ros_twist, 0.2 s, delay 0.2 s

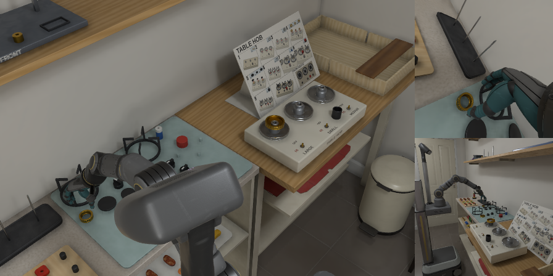R 631 3 82, 0 0 -100, 91 42 0, 60, tips 13 3 105, 18 75 105, 3 76 105. Base. Camera -307 378 1159, 53 -53 -66, -72 -69 -3

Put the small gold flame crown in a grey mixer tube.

twist: {linear: {x: 0.002, y: 0.003, z: -0.069}, angular: {x: 0.00, y: 0.00, z: 0.00}}
gripper: {position: 0.060}
thumb: {thumb_x: 0.000, thumb_y: 0.000, thumb_z: 0.000}
index: {index_x: 0.000, index_y: 0.000, index_z: 0.000}
middle: {middle_x: 0.000, middle_y: 0.000, middle_z: 0.000}
cmd_vel: {linear: {x: 0.000, y: 0.000}, angular: {z: 0.00}}
